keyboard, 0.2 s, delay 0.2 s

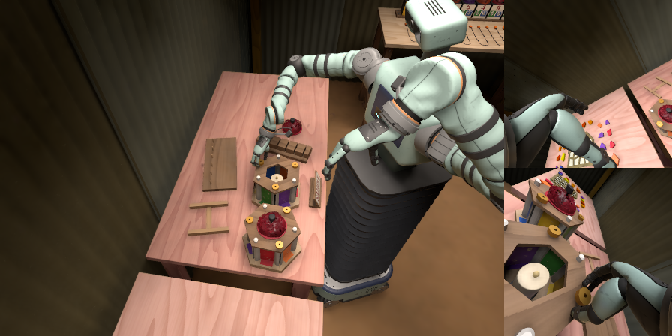R 5 965 872, 1 100 1, -68 1 -74, 36, tips 13 15 105, 20 64 105, 6 63 105. L 173 458 395, 0 100 0, 97 0 24, 81, tips 13 10 103, 18 -89 104, 3 -90 105. Base. Camera 1987, -3 76 66, 100 3 0

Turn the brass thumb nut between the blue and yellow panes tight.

R> q22
